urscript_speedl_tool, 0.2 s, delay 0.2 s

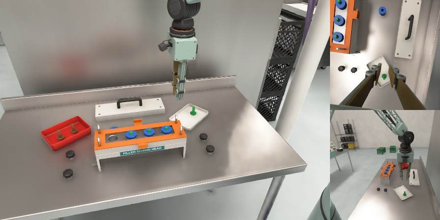R 59 522 881, -2 100 0, -22 0 98, 30. Base. Camera 1505, 1 57 82, 100 -1 0

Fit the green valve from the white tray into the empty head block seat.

speedl(in_tool([-0.131, 0.011, 0.084, 0.00, 0.00, 0.00]), a=5)
rq_move(212)
set_base([0.000, 0.000, 0.00])
